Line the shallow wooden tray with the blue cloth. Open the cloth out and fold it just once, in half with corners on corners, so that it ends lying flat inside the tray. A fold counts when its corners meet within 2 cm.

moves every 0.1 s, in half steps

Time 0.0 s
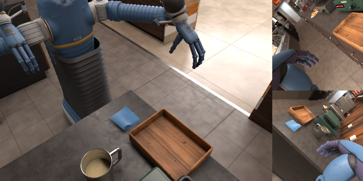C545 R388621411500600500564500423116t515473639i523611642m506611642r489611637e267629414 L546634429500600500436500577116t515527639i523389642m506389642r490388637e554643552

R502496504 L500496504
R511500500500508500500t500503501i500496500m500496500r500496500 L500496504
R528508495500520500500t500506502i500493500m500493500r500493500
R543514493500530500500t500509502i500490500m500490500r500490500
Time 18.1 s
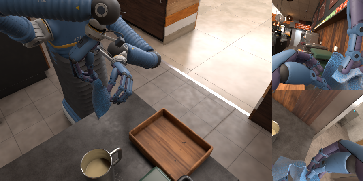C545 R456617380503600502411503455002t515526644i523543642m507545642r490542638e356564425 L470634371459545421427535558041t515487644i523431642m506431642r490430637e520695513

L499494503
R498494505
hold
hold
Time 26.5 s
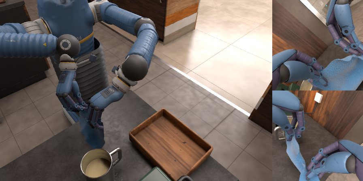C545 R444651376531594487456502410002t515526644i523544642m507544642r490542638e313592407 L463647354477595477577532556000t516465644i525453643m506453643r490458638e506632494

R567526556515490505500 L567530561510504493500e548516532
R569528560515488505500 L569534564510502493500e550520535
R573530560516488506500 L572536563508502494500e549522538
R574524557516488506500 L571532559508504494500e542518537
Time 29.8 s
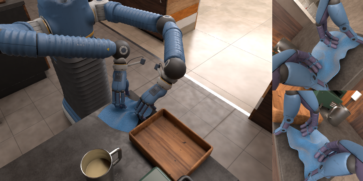C545 R482679411512599503476506403066t515505643i522586641m505585640r490584637e365592407 L507679392493600500582506557063t515498644i523420642m506421642r489420638e538643523

R502502510m500506501r499497501 L511498511
R502502510i500499500m501503502 L509496511504498498500e499496498
R505502511i500497501m501501503 L512496512504498498500e499494498
R505502513i501493501m501498503 L512496512
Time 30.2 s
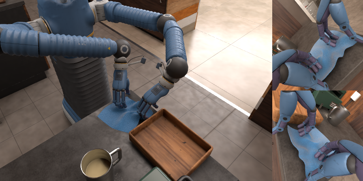C545 R483679413512599503475505403067t515505643i522586642m506588641r489581638e366592407 L510679394494600503582504558063t515498644i523420642m506420642r489420638e539641524

R506502515i501494501m501496503 L512496512502500499500
R504504516i501495500m500494502 L512498512504498500500
R504504514m500494502e513506501 L512498512
R504506514m500494502e513506501 L512498512504500498500
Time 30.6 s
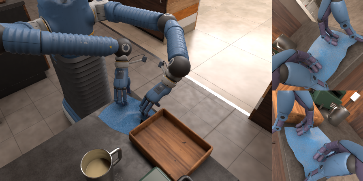C545 R484679415512599502475505403062t515505643i523580642m506583642r489581638e368591408 L513679396493600505581502558063t515498644i523420642m506420642r489420638e540641526

R504506514502500499500m500495502 L512498512504500498500
R504506514500500500500m500496501 L511496511
R504506514498500501500m499497501 L512498512502498499500
R504500514498498501500m499497501 L510492513504498498500
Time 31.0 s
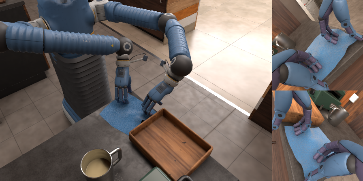C545 R485679417511599500476503403060t515505643i523580642m506580642r489581638e370590409 L515679399494600507581500559063t515498644i523420642m506420642r489420638e541641527

R502474510500492500500 L505470511501496497500
R497442503502484499500 L499446509498496494500e498470501
R485420489503476501500m500501499 L494432511497496493500e498460505
R473418477501470502500m500502499 L488434514497494493500e499464503
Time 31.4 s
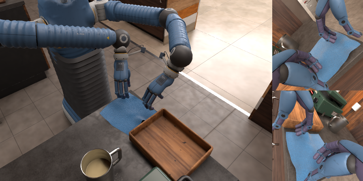C545 R483667416510600502489503401059t515505643i523580642m506578643r489581638e365586410 L515668400498600506579498561063t515498644i523420642m506420642r489420638e542635529

R463428464501468502500e429492491 L490448513497496493500e500474504
R458438457501466502500e424500489 L493462514499498494500
R457438455501466502500 L493460514499498494500
R457442460499468503500 L491464515497496493500
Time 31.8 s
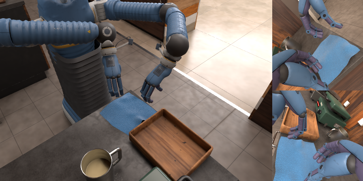C545 R475654407507600504514503401060t515505643i523580642m506580642r489581638e347585408 L514660403503600505577494563063t515498644i523420642m506420642r489420638e542628532

R464450465499474503500 L492466512498498494500
R474460474499480503500 L496472510498498496500
R486478487501488502500 L499486507
R497490497500496500500
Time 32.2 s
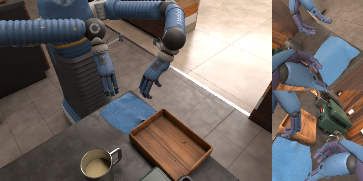C545 R470648402505600505526504404060t515505643i523580642m506580642r489581638e337586407 L513656404506600504576493564063t515498644i523420642m506420642r489420638e543625534

hold
hold
R503498497499488503500e506504498 L493496509499500498500
R504500490498476505500 L488496514
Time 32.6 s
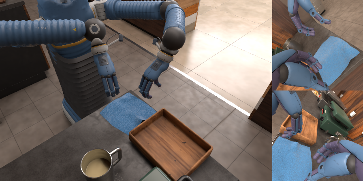C545 R470648401503600505531503405060t515505643i523580642m506580642r489581638e337586407 L513656405506600504576493564063t515498644i523420642m506420642r489420638e543625534

R506500482497470508500 L486496517497500497500
R507502482495468509500 L486496517495500498500
R509504481494466507500 L486496517e506498515
R507504482494466507500 L486496517497500499500e505496511
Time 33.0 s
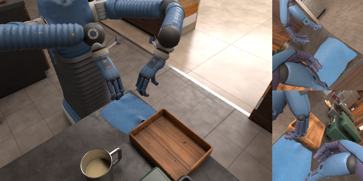C545 R471649397498600502550503414060t515505643i523580642m506580642r489581638e336589405 L510656407507600502576493565063t515498644i523420642m506420642r489420638e545624538

R507500482494466507500 L484494518497498497500
R506508484494466507500 L484502520497498497500
R509500481493466505500e503518492 L486494517495500498500
R507498482493468505500e503516492 L484494518
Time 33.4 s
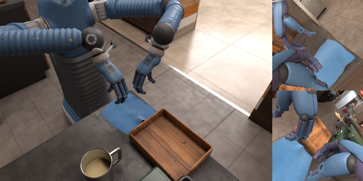C545 R473651391492600496572503431060t515505643i523580642m506580642r489581638e335593404 L506656411510600498575494565063t515498644i523420642m506420642r489420638e547623542

R506500482493468505500e502520490 L484496518497500499500
R506500484493466505500e502520490 L486494517497498497500
R506504482493466503500 L484498518497498497500
R506504482491466504500 L484496518495500498500
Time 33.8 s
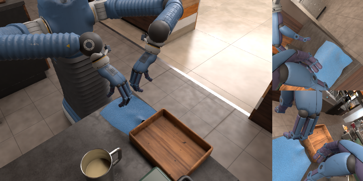C545 R474652387491599488587502451060t515505643i523580642m506580642r489581638e334596402 L503656414512599496575494566063t515498644i523420642m506420642r489420638e548622545

R506502482491466504500 L486496517
R506502484493466503500 L486496519497500499500
R506504484492466501500e505520491 L484496518497500497500
R508504488490466502500e505520491 L482496514495498498500
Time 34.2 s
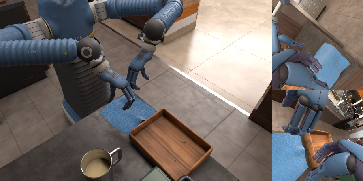C545 R476653382493598480597502474060t515505643i523580642m506580642r489581638e333600400 L500656417513599493575494566063t515498644i523420642m506420642r489420638e549622548

R513504495489466500500e509524490 L478500509495498498500
R517508499489468500500 L476504504
R519510503489468500500 L472506501497498497500
R519510505491468499500 L471506499495498498500e496500491
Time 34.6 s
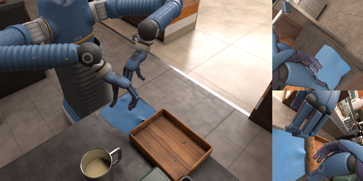C545 R480655381498596471600501499060t515505643i523580642m506580642r489581638e334605399 L495657417515598491573495568063t515498644i523420642m506420642r489420638e549621548

R518510506491468499500 L470506500495498498500e495498493
R518508507488466498500e513530490 L472506501495498498500
R518518506490466498500e513528490 L472512501495498498500
R521500504490468496500t499498500e510516493 L473494498493498499500e498498490
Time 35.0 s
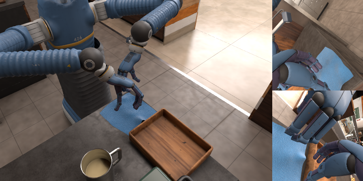C545 R484657381508593465597500523060t515505643i523580642m506580642r489581638e335609397 L489658415517598487572497569063t515498644i523420642m506420642r489420638e548618548

R517514508490468498500 L468508503495498498500
R518516506490466496500 L471512499495498498500
R519510503491466495500 L472506496495498498500
R517512504491468495500 L471510497495498498500
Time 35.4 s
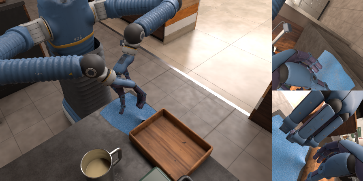C545 R488661382519590462589500546062t515503643i523580642m506580642r489581638e336616395 L482661415519597484571498570063t515498644i523420642m506420642r489420638e548619546

R519520509491468493500 L467516490495500498500
R519526514492468492500e513542490 L464524481495500498500
R519536514493468494500 L460534473497500497500
R517542514493472494500 L464542472497500497500e479512457
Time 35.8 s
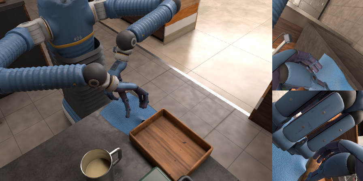C545 R493668384533587463576500565062t515503643i523580642m506580642r489581638e338624393 L475668409521596481571498570063t515498644i523420642m506420642r489420638e545620540

R512548512496480495500 L474548480497500497500
R505544507498490496500 L488546492
R502540506 L496540502
R501536506e506516498 L502534504
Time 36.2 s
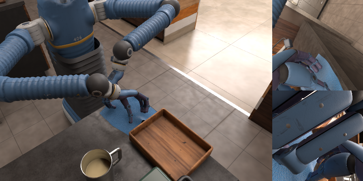C545 R495678385537586464571499570062t515503643i523580642m506580642r489581638e338632391 L472678407522596481571498570063t515498644i523420642m506420642r489420638e544623536

R500520504e508508499 L502520504
R499504503
Li501500500
Lt500498500i501501500m500501500r500502500
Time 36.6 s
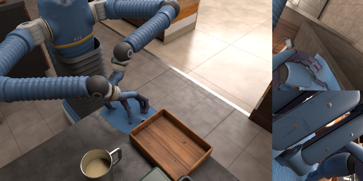C545 R494679385538586464571498570062t515503643i522580642m506580642r489581638e338632391 L472679407521596479571499570063t515498644i522421642m506420642r489420638e544625536

Lt500494501i501503500m500502500r500506500
R498502501504500498500i501500501 L503504503497500503500t500493501i501504500m500503499
R498502501507500495500 L504504505494500507500r500505500
R500502500i502500501 Lt501497501m500502500
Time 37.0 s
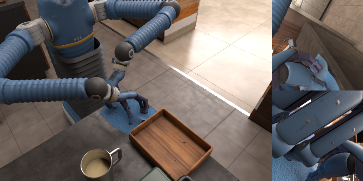C545 R494679385540586467571494570062t514503643i522579642m506580642r489581638e337634391 L472679407518596477571503571056t513494644i523424641m506423641r489426638e545626538

R500502500t501500500 Li500501500m500502500r500503500
Rt502500500 L503506501t502504500i500495501m500497501r500493500
R501502502500500500500i501501500 Lt502504499
hold
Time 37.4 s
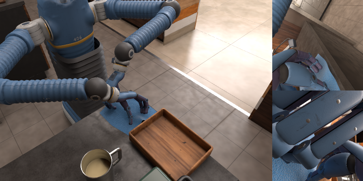C545 R494679385540586467571494570062t514503643i523579642m506580642r489581638e337635391 L472679407519596477571503570061t513497643i523422642m506421642r489421638e545626538

Rt502500500 Lt503503499
R501496502 L501498502500500500500m500499500
hold
Rt502500500 Lt503502500i500498500
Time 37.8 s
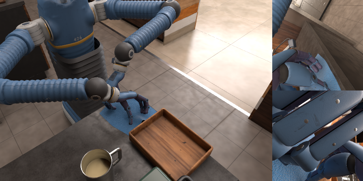C545 R494679385540586467571494570062t515502643i524580642m506580642r489581638e337635391 L472679407519596477571503570063t515498643i523421642m506420642r489420638e545626537

Rt502500500i500501500
hold
L502498504
Rt501503500i499497500m500497500r500497500 Lt500498500i500502500m500503500r500503500
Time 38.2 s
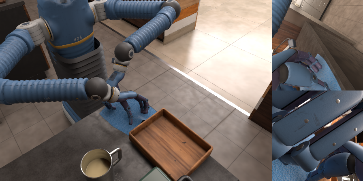C545 R494679385540586467571494570062t515503643i524580642m506580642r489581638e337635391 L472679407519596477571503570064t516499643i523420642m506420642r489420638e545626538

R501500502t500505501i499495500m500495500r500495500 L502500504t499495501i500505500m500505500r500506500
Ri499495500m500495500r500495500 Lm500505500
R502500504501500497500t500505501i500495500m500495500r500494500 L502502504t500495501i500505500m500505500r500506500
R501500502i500495500m500495500r500494500 Lt501495501i500505500m500505500r500506500
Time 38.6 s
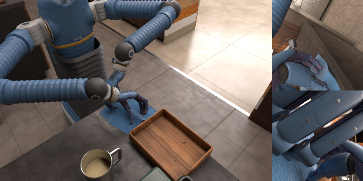C545 R495679385541585467571493570053t513506644i523575642m506573642r489574638e337635391 L472679407519596477571503570056t514496643i523425642m506427642r489427638e545626538

R500502500502500499500t501505501i500495500m500495500r500494500 L503502501498500501500m500505500r500506500
R501502502502500499500i500495500m500495500r500494500 Lt501495501i500505500m500505500r500506500
Rt502505501i500495500m500495500r500494500 L502502504499500503500t501495501i500505500m500505500r500506500
R501502502502500499500i500495500m500495500r500494500 Li500505500m500505500r500506500
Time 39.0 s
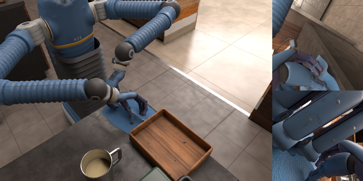C545 R495679385541585468571493570046t513508644i523570642m506567642r489567638e337636391 L472679407518595477571503570049t514495643i523430642m506432642r489434638e545627538

R500502500504500498500i500495500m500495500r500494500 Lt501495501i500505500m500505500r500506500
Rt502505501i500494500m500495500r500494500 Li500505500m500505500r500506500
Ri500494500m500495500r500494500 Lt502495501i500505500m500505500r500506500
R503504501501500497500i500494500m500495500r500494500 L503504501497500503500t502495501i500505500m500505500r500506499
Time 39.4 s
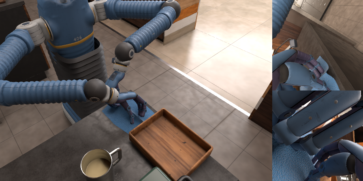C545 R494679385542585469571491570037t513510644i522564643m506561642r489559638e336636391 L472679407518596477571504570041t513493644i523436642m506439642r489442638e545627538

R503504503503500497500t502505501i501494500m500495500r500494500 L503502501i500505500m500505500r500506499
R502502504i501494500m500495500r500494500 Lt502495501i500505500m500505500r500506500
R501504502504500498500i500494500m500495500r500494500 L501504502t501495501i500505500m500505500
Rt502505500i500494499m500495499r500494499 Li500505500m500505500r500505500
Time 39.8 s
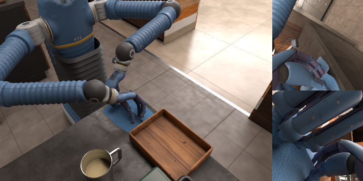C545 R495679385544585470571488570029t513512644i523557643m506554642r489550638e336638391 L472679407517595476571505571032t513492644i523443642m506446642r489450638e546627538

R498504501504500498500i500493499m500495499r500494499 L501502502497500503500t502495501i500505500m500506500r500505500
Rt502505500i500494499m500495500r500494500 L501502502i500505500m500506500r500505500
Rt502505500i500495500r500495500 Lt502495501i500505500m500506500r500505500
Rt502505500i500495500m500496500r500496500 Li500505500m500506500r500504500
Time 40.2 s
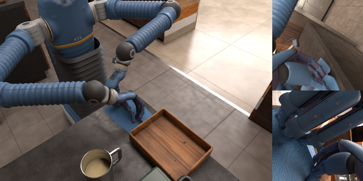C545 R495679385544585471571487570017t513518644i523551642m506548642r489543637e335638391 L472679407517595475571506571024t513490644i523450642m506453643r489456638e546628539

Rt502505500i500495500m500495500 Lt502495501i500505500m500506500
Rt502505500i500494500 Li500505500
R501504502500500500500t502505500i500494500m500495500 Lt502495501i500505500
Rt501505500i500494500 Li500505500
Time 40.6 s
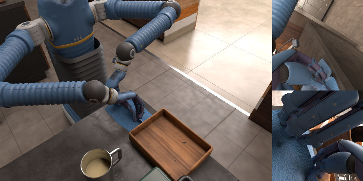C545 R495679385545585471570486570006t515524644i524546643m506543642r489542637e335639391 L472679407517595475571506571017t513489644i523456642m506458643r489458638e546628539

Rt500505500i499494499 Li500504500
Rt500505500 Lt502495500
hold
Rt500503500 Lt502495500
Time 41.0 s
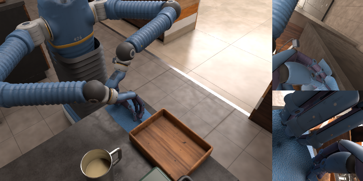C545 R495679385545585471570486570003t515525644i523544643m506543643r489542637e335639391 L472679407517595475571506571013t513486644i523458643m506458643r489458638e546628539

Rt501507500i499495498m500497498 Lt502495500
Rt501509500 Lt501495500
Lt501495500
Lt501497500i500502499m500501499
R498506501i498495497 Lt502493501i499504498m500503499
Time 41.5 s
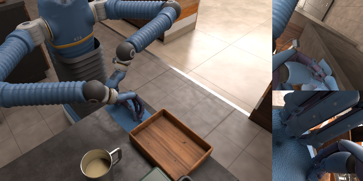C545 R495679385545585471570486570003t515525644i523543643m506543643r489542637e335639391 L472679407516595475571506571010t513483644i523458643m506459642r489458638e546628539

L500502504t502491501i498505498
R498504501 Lm500502499
R498502501m500496498 L501500502
Ri499494498 L501500502
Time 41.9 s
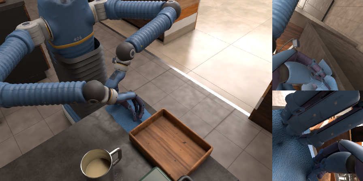C545 R495679385545585471570486570003t514526644i523544642m506543643r489542637e335639391 L472679407516595475571506571007t513481645i523458643m506460642r489458638e546628539

Li499505497
R499502503
Lt502493500
hold
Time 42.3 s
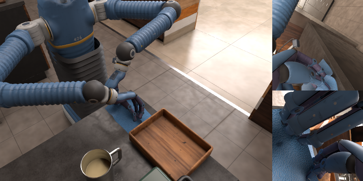C545 R495679385545585471570487570003t515525644i523543642m506543643r489542637e335639391 L472679407516595475571507571006t514479645i523458642m506460642r489458638e546628539

hold
Lt502494501
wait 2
R501472502 L503470503502502499500
R505440502500502500500 L507438501501502497500
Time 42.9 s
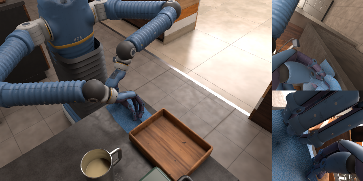C545 R495676385544585471571487570003t515525644i524543643m506543643r489542637e335638391 L473675407516596476571506570003t514478645i523459642m506459642r489458638e546628539

R508414503502502499500t500507500i498495498e519470503 L508416499501502497500t501495500e491468493
R509410505502502499500t500505500i499497499m500497499e519462505 L509412501501502497500e488464497
R510410502t500504500 L509410501502502499500e489470494
R513412501500502500500 L513412499502502499500e489472494
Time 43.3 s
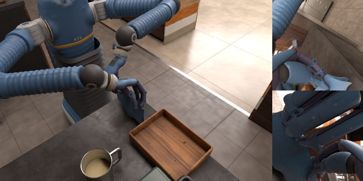C545 R497657385545585472571486569003t515525644i524543643m506543643r489542637e337630392 L475657406517596476572504569003t514478645i523459642m506459642r489458638e544619539

R524416496 L525416494503502497500e486476488
R541422494501502497500 L538422488503502497500e486478488
R564446486 L562448482e493496490
R583472476 L583470476501500497500
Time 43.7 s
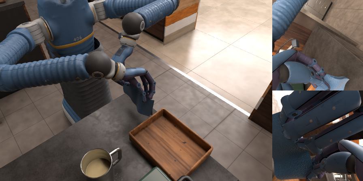C545 R507644382545585472572484568003t515525644i524543643m506543643r489542637e347624393 L485644403519596478573501568003t514478645i523460642m506459642r489458638e542614539

R597490472 L596490470
R599504471502500499500t500505500 L596504470501500497500e499528483
R597504472501500497500t500506500i499496498e613518520 L596506470501500497500e497522484
R594504471t500507500m500496498e613516526 L594500471501498497500e496522480
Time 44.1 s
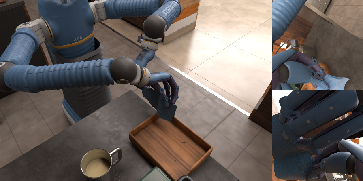C545 R528645375545585474572483568003t515525644i524543643m506543643r489542637e369626396 L506645396520596479573500568003t514478645i523460642m506459642r489458638e543618537

R595502473t501508500i498495498e621516533 L594500471501498497500e494520475
R597504472499500498500t501509500e627522544 L596504470e490522472
R599506471m499496498e635524556 L599508471501500497500e488522466
R596506470499500498500i498495497e641518571 L594506471500500496500
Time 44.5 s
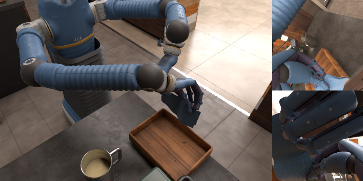C545 R549647369546585474571482568003t515525644i523543643m506543643r489542637e394628405 L527646389521596481573498568003t514478645i523460642m506459642r489458638e541621533

R580502475 L579500475500500496500
R558498484498502496500 L558498484
R529500492t501509500 L529500492
L507498495
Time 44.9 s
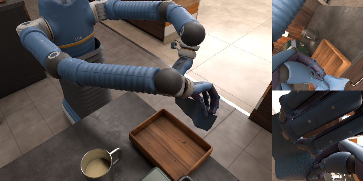C545 R561648366547584474571481568002t514525644i523543642m506543643r489542637e414629417 L538647386522596481573497568003t514478645i523460642m506459642r489458638e539623529

Rt501508500i499495498
Rt501505500i499496499m500497498
Ri499497499
L499498503
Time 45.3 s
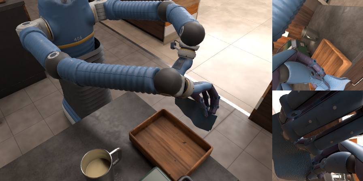C545 R560647365547584474571481568003t515525644i523543643m506543643r489541637e414629417 L538647386522595481573497569003t514478645i523460642m506459642r489458638e539623528

Rt500505500
L496498502
R497496503 L496498500
hold
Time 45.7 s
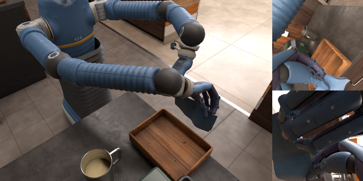C545 R560647365547584474571481568003t515525644i523543643m506543643r489541637e414629417 L538647386522595481573497568003t514478645i523460642m506459642r489458638e539623529

hold
hold
R494496502
hold
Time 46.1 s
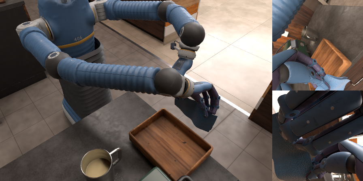C545 R560647365547584474571481568003t515525644i523543643m506543643r489541637e414629417 L538647386522595481573497568003t514478645i523460642m506459642r489458638e539623528

hold
hold
hold
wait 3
R499526503505498496500 L501526502505498496500
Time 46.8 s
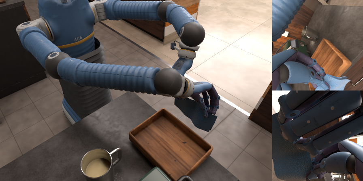C545 R560647365547584474571481568003t515525644i523543643m506543643r489541637e414629417 L538647386522595481573497568003t514478645i523460642m506459642r489458638e539623528

R499556498508498492500 L501556497509498492500
R486568482506500493500 L488568481508500492500
R464552467e479540481 L466552467503500497500e479522461
R445530458498500501500e472522479 L446532460498500501500e468518455
